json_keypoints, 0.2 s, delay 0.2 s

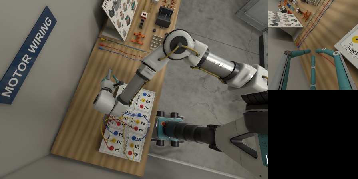R 647 -335 113, 2 -72 -70, -2 69 -72, 20, tips 0 -16 199, 14 8 200, -14 8 199. Base. Camera 565 -60 847, -10 -25 -96, -99 -7 12
{"arm": {"points": [644.8, -248.3, 196.4, 647.7, -348.4, 127.2, 646.9, -320.7, 98.6], "thumb": [0.0, -16.4, 199.4], "index": [14.1, 7.8, 199.5], "middle": [-14.2, 8.1, 199.3]}, "base": [0.0, 0.0, 0.000]}

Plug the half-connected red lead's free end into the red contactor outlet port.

{"arm": {"points": [643.2, -262.3, 117.1, 656.6, -366.0, 55.0, 653.5, -340.6, 24.7], "thumb": [0.0, -15.8, 199.5], "index": [14.3, 7.9, 199.6], "middle": [-14.5, 8.6, 199.8]}, "base": [-0.2, 0.1, 0.000]}
